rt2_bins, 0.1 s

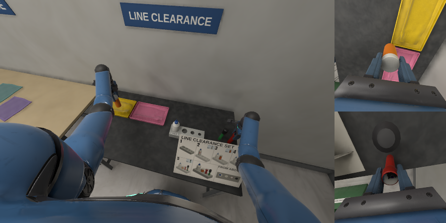R 619 -354 951, 0 0 -100, 100 -1 0, 35. L 629 543 1109, 0 0 -100, 100 4 0, 40. Base. Camera 104 19 1750, 60 15 -78, 24 -97 0

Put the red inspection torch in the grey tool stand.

0 128 128 132 128 128 128 173 129 115 128 127 128 130 154 128 128 128
